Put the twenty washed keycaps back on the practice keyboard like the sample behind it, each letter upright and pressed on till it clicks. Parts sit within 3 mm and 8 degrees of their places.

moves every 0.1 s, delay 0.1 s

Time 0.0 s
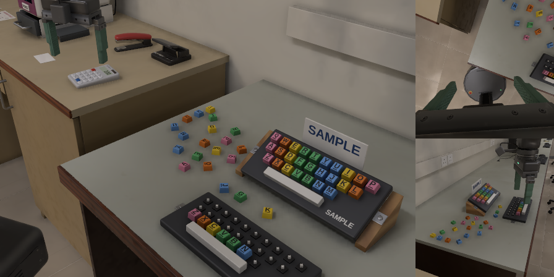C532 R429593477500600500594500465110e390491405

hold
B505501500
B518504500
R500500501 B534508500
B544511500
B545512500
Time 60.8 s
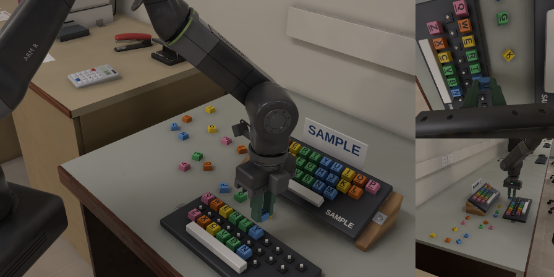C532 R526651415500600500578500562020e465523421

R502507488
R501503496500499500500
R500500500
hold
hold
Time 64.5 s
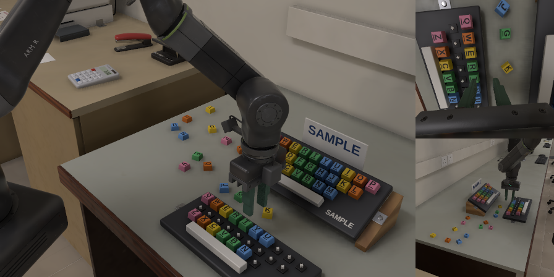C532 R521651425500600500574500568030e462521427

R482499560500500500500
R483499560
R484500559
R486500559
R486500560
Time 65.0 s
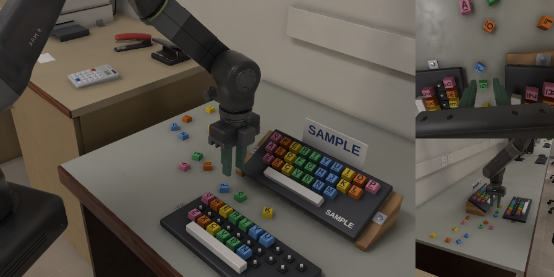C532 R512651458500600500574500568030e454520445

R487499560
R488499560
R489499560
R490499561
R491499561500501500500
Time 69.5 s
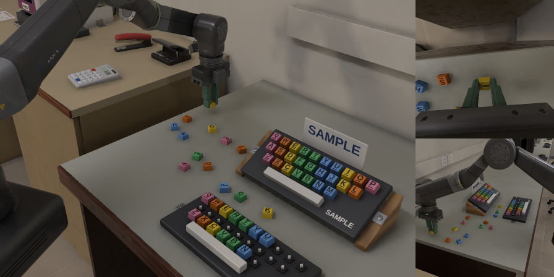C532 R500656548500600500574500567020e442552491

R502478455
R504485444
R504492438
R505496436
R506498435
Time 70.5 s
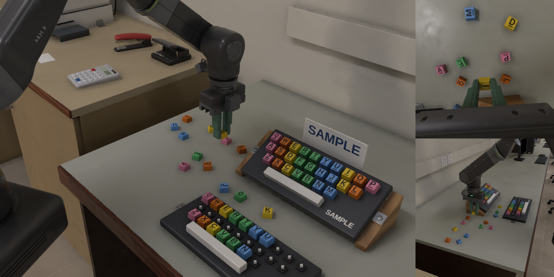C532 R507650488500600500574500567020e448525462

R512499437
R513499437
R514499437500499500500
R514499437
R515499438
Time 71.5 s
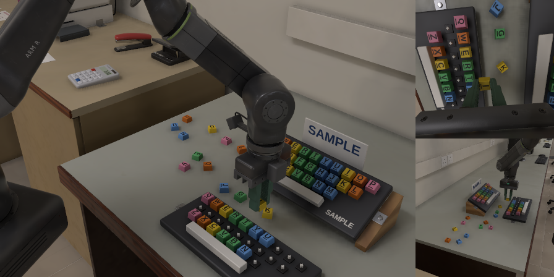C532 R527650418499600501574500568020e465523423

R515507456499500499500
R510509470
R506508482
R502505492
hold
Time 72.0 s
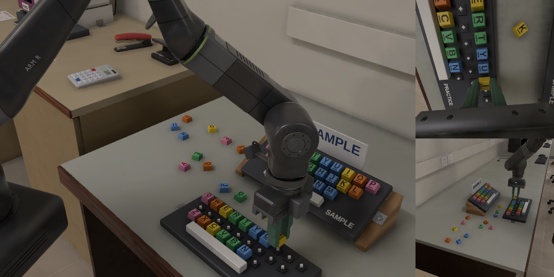C532 R532654403500600500574500568020e470527415

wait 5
R499500501
hold
hold
hold
R500503500
R500507500
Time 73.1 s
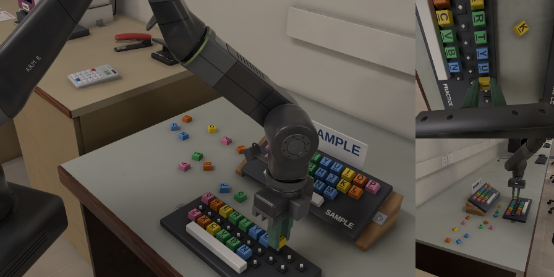C532 R532654403500600500574500568020e470527415

R500509500
R499508500
R499507500
R499508500
R499509500
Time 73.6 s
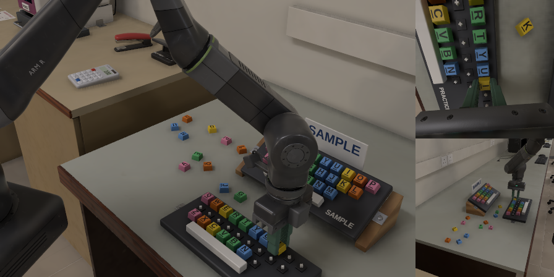C532 R532659403500600500574500568020e472530415

R499512500
hold
hold
R499506500
R499500500500500500510
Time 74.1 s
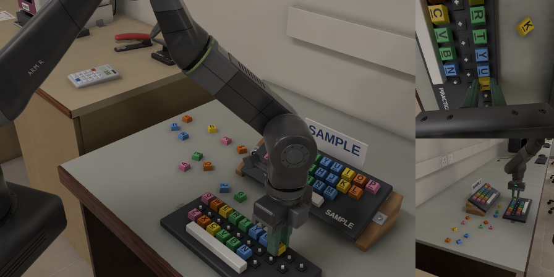C532 R532659403500600500574500568020e473530415

R499499500500500500504
hold
hold
R499497500
R499491500
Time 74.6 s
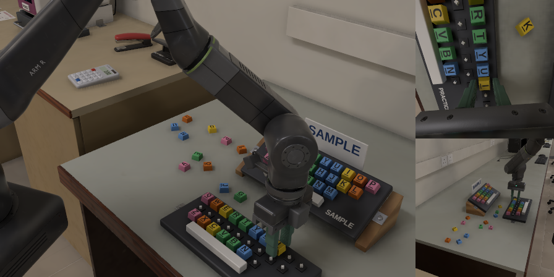C532 R532659403500600500574500568025e472530415

R499484501500500500506
R496481507500501500500
R492483516500503500500
R487490529500507500500
R482495540500510500500
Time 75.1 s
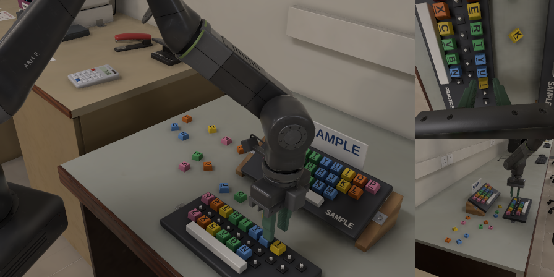C532 R530651408500600500576500565030e468525417

R477498549500512500500
R474499555500514500500
R473500558500515500500
R473499558500514500500
R474499557501514500500
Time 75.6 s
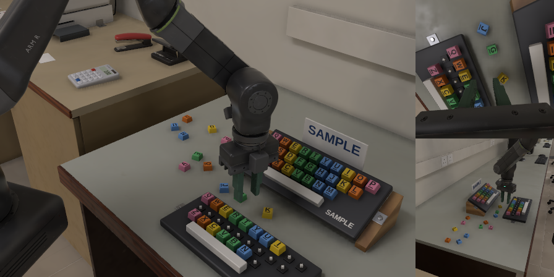C532 R516651439500600499590500543030e458519435

R474500557501515500500
R473501557501515500500
R474503557500514500500
R477509550500512500500
R480515541501510500500
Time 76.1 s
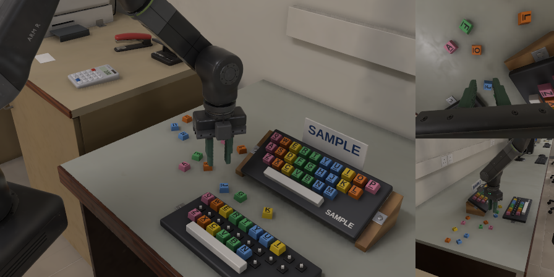C532 R503652466500600499598500520030e451519449

R486515528501508500500
R491510517501505500500
R496504507
hold
hold
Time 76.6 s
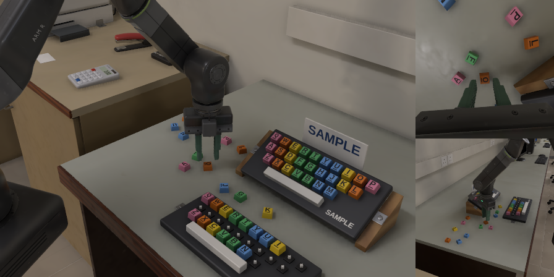C532 R498658477500600500599500510030e449523458

hold
hold
R499507499
R499514499
R499514499
R499510500
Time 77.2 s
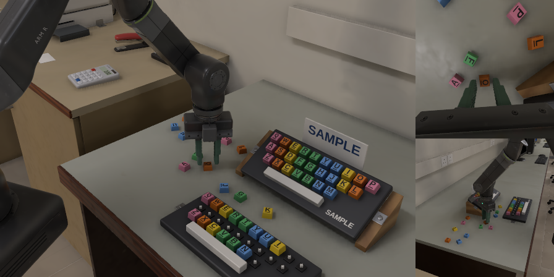C532 R498662477500600500599500511030e450525459

R499506499
R499503500
R499500500500501500500
hold
R499499499500500500500
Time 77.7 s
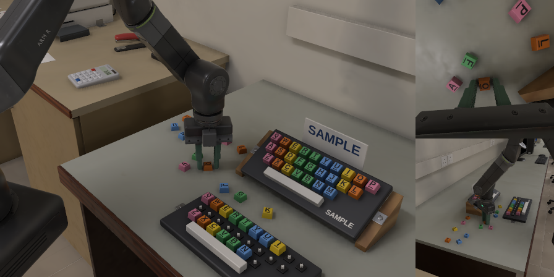C532 R498664477500600500600500510030e452527461

R499499499500500500470
hold
hold
hold
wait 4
R499493500
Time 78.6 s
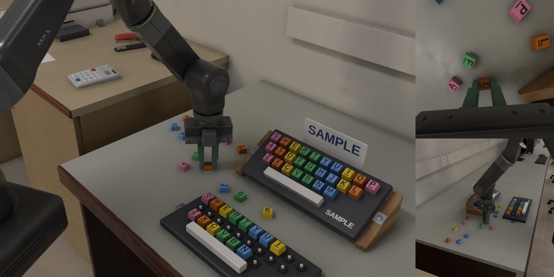C532 R498664477500600500600500510020e452527460

R500486499500499500500
R502479493500498500500
R505475485500497500500
R511475474500494500500
R516478463500492500500
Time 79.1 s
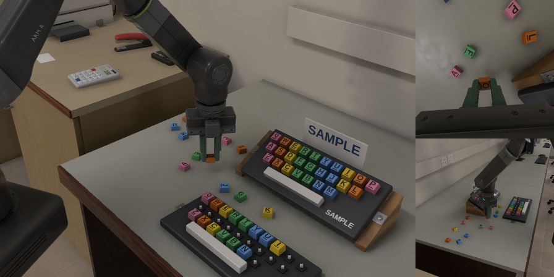C532 R500655473500600500599500513020e449522456

R521485454500490500500
R523492449500488500500
R524497447499487500500
R524499447499488499500
R524499447500488499500
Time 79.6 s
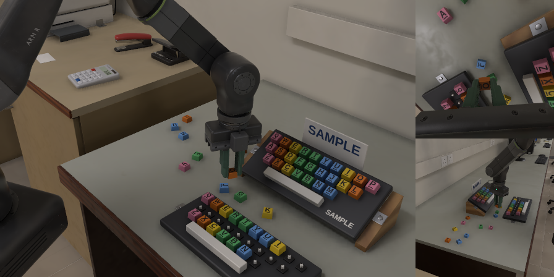C532 R513650448499600500594500534020e455519441

R524499446500488499500
R524499446499487500500
R524499447499487500500
R524499448500488500500
R524500448500488499500
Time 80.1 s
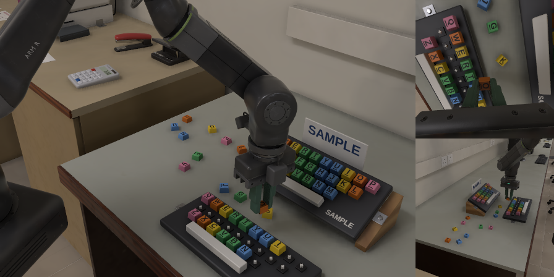C532 R526650419499600500584500555020e464522425

R521504454500489499500
R517508462499491500500
R511509474499494500500
R507508485500496499500
R503504493
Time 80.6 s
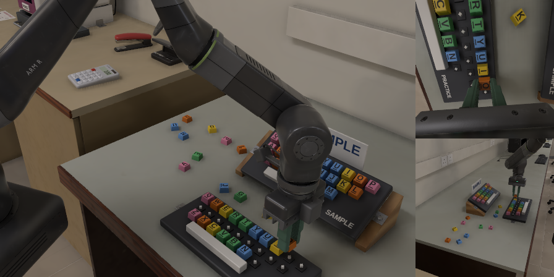C532 R536653399500600500574500567020e471529413

R500501498
hold
hold
R499503500
R499508500500501500500
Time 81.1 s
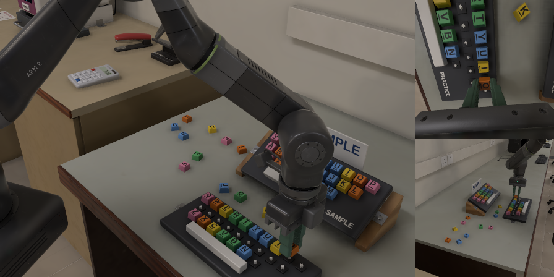C532 R537654398500600500573499568020e472530412

R499509500
R499508501
R499507501
R499508500
R499509500
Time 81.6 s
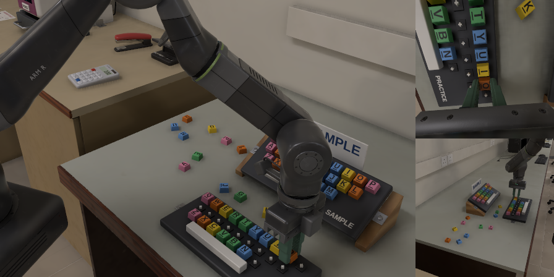C532 R537659398500600500574499567020e474533412

R499511500
R499512500
hold
hold
R499506501
R499500501500500500510
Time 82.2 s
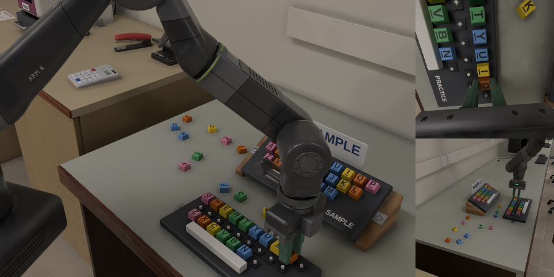C532 R537659398501600500574499568020e475533412

R499499501500500500504
hold
hold
hold
hold
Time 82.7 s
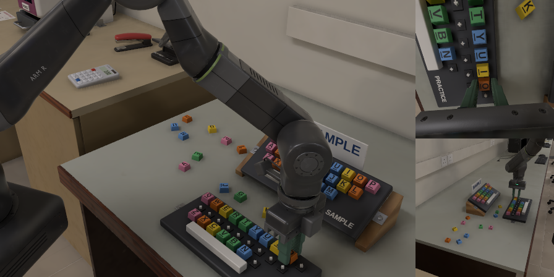C532 R537659398500600500574500567024e474533412

R499498500
R499491500
R498484501500500500506
R495481506500503500500
R490484513500506500500
R482490525500510500500
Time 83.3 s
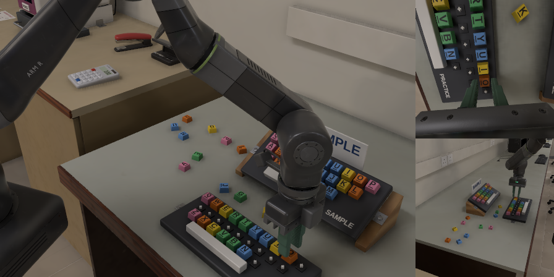C532 R536653399500600500575499566024e472529413

R476495536500514500500
R472498545500518500500
R470499550500521500500
R472499553500522500500
R475499554500522500500
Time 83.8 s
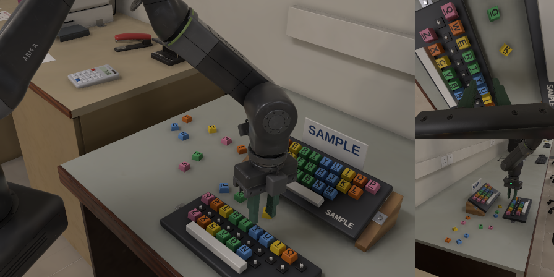C532 R523651419501600500590499543030e463521424

R478500554500522501500
R480500555501522501500
R483499556501522500500
R485499556500522500500
R489499557500522500500
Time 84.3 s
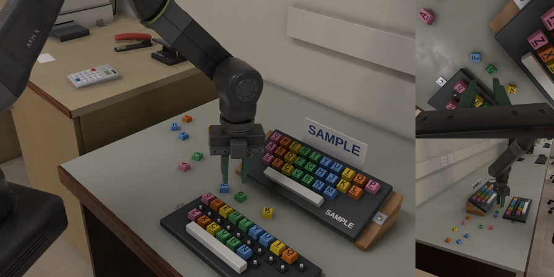C532 R512651448500600500600500503030e455519440

R491500557501521500500
R495499558501521500500
R497499559501522500500
R500501560500522500500
R502504558500522500500
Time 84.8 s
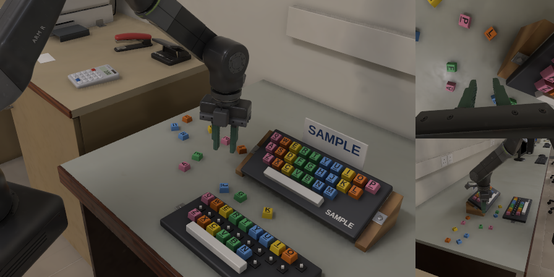C532 R508651480500600500593500464030e450523456

R504510552501519500500
R505514543501516500500
R504514530501511500500
R502510518501507500500
R501504508
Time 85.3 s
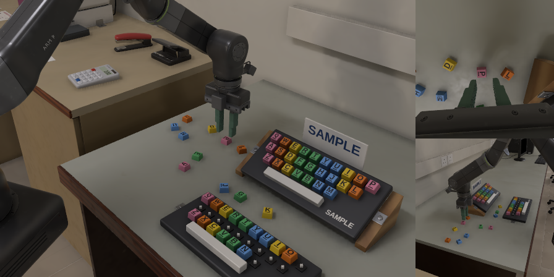C532 R510657505500600500577500437030e451535471

hold
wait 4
R499499499
hold
hold
R498506499
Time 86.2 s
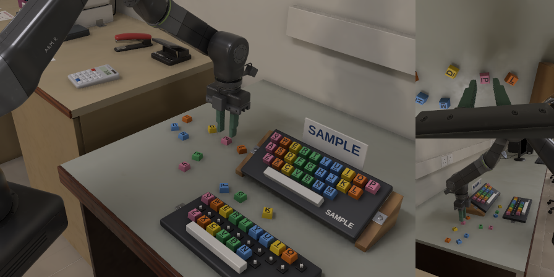C532 R511658507500600500576501435030e452537472

R498513498
R499514499
R499510499
R499506499
R499503500
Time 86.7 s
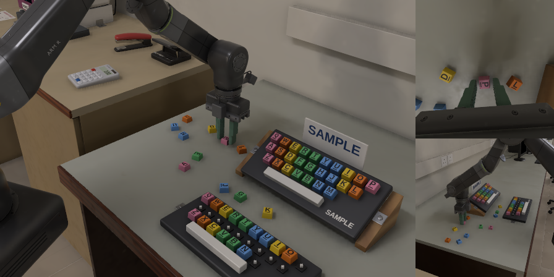C532 R510664507500600500576501435030e453540473

hold
hold
R499499499500500499470
hold
hold
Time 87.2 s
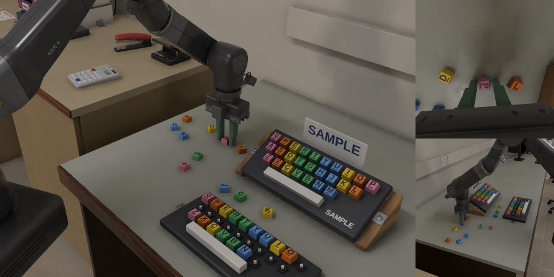C532 R510664507500600500576500435030e453540473

hold
hold
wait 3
R499493500
R498486498
R497478491500498500500
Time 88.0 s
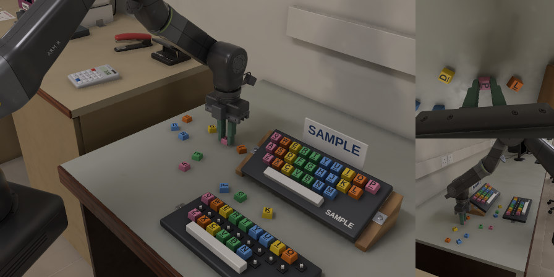C532 R510664507500600500576500435020e453540473

R497475482500494500500
R497474469500490500500
R495478456500486500500
R496485445500482500500
R498491438499479500500
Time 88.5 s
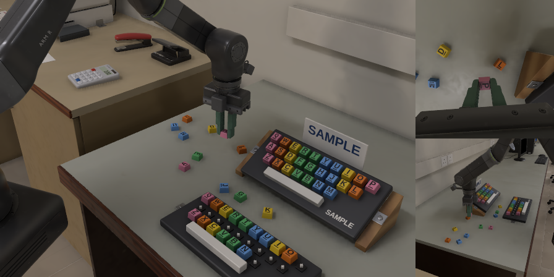C532 R509652494500600501584500446020e450528464

R501496437499478500500
R503499437499478500500
R505500438499478500500
R508499439500478500500
R511499440500478500500
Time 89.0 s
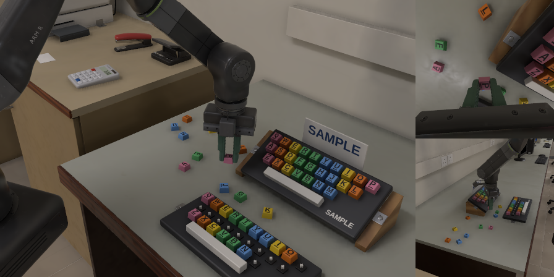C532 R511650461500600500599500483020e453520447

R515499440500478500500
R518499441499478499500
R520499442499478499500
R522499443499478500500
R525499443500478500500
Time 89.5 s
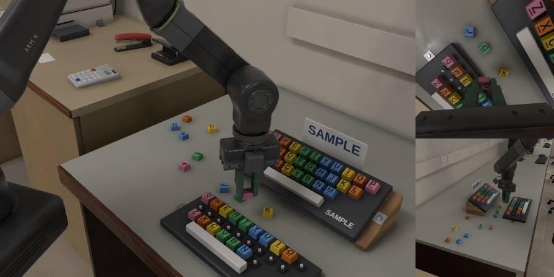C532 R520650429500600500597500523020e460520429

R529500444500478500500
R530500446500478499500
R528504454499481499500
R525507462499484499500
R519509474500489500500
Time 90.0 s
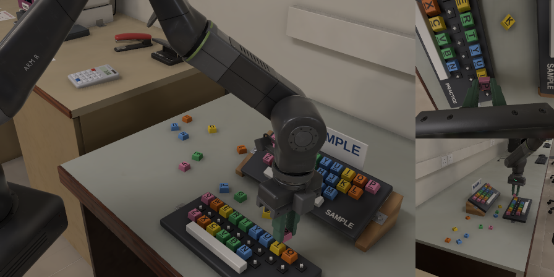C532 R535651401500600501581500559020e470527413

R511508484500493500500
R504505493
hold
hold
hold
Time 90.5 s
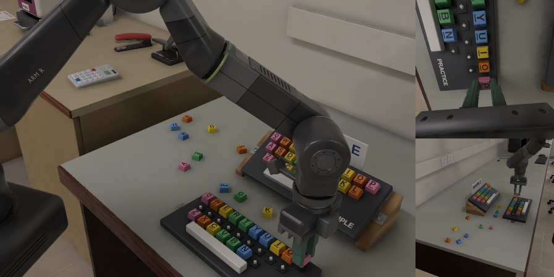C532 R541654393500600500573500568020e475533409

hold
hold
R499499501
hold
R500500501
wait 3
R499503500
R499507500
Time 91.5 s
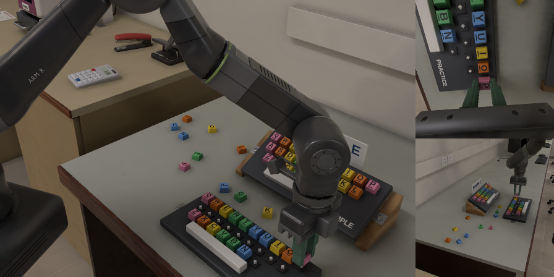C532 R542654393500600500573500568020e475533409

R499509500
R499508500
R499507500
R499508500
R499509500
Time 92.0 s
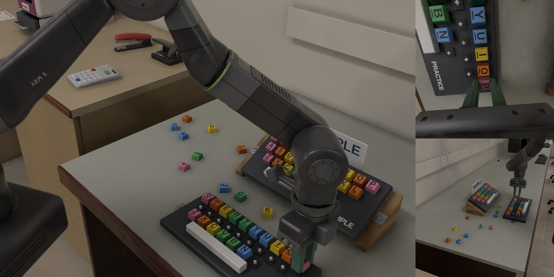C532 R542659393500600500573500568020e476536409

R499512500
hold
R499512501
hold
hold
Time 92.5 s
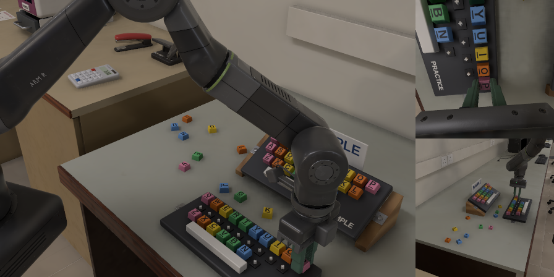C532 R542659393500600500573500568020e477536409

R499505501
R499500501500500500510
R499499501500500500504
hold
hold
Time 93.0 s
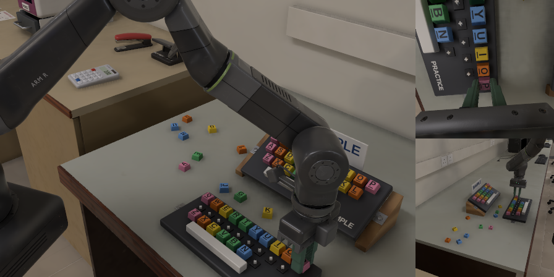C532 R542659393500600500573500568028e477536409

hold
hold
R499497500
R499491500
R499484501500501500506
R496482506500505500500
